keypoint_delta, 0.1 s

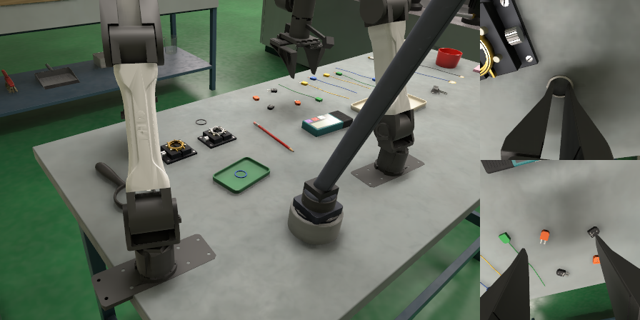R 201 391 1054, -3 100 2, -84 -1 -54, 75. L -211 506 811, 2 100 1, -98 2 -20, 15. Camera 518, 3 55 83, 100 -5 0

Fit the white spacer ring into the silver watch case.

R500500500 L500498500495499500504499502
